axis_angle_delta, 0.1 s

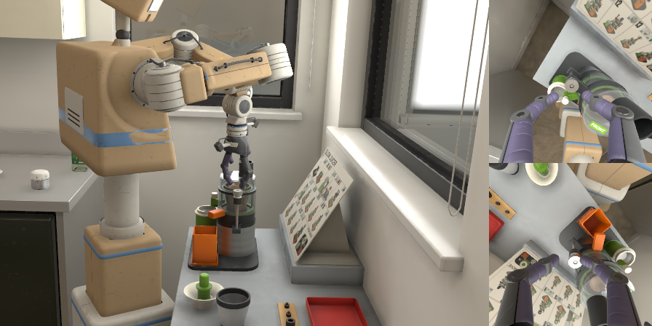R 332 -79 1042, 2 1 -100, -27 96 0, 32, tips 0 -26 145, 0 23 146. L 441 112 1051, -1 0 -100, 17 -99 0, 36, tips 0 27 146, 0 -26 146. Base. Camera -460 -1454 1525, 49 83 -26, 86 -50 4

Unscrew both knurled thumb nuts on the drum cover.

right position: 1.3 1.0 0.4; rotation: -0.09 0.16 -0.98 4.2; gripper: 3.7; thumb: 0.0 -0.1 0.0; index: 0.0 0.4 0.1
left position: 0.3 -0.4 -0.6; rotation: -0.18 -0.96 0.22 0.2; gripper: 3.7; thumb: 0.0 0.0 0.0; index: 0.0 -0.1 0.0
base: 0.0 0.0 0.0
